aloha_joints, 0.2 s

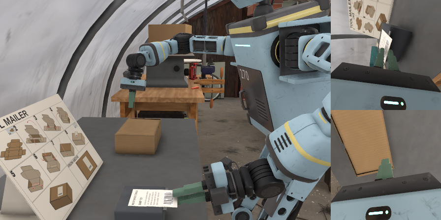R joints 112 41 -109 85 101 -61 -42, 571 -219 157, 13 23 -96, 98 -15 9, 0. L joints 100 85 -143 112 -71 -49 60, 420 456 81, 96 -11 -25, -25 2 -97, 11. Torso joints 477. Base. Camera 487 1067 446, -6 -97 -24, -100 6 0
[1.752, 1.486, -2.501, 1.962, -1.231, -0.848, 1.053, 0.10, 1.963, 0.709, -1.906, 1.481, 1.771, -1.058, -0.725, 0.00, 0.477, 0.000, 0.000, 0.000]

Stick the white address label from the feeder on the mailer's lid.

[1.752, 1.485, -2.501, 1.961, -1.231, -0.847, 1.054, 0.00, 1.963, 0.708, -1.905, 1.479, 1.772, -1.059, -0.726, 0.00, 0.477, 0.000, 0.000, 0.000]
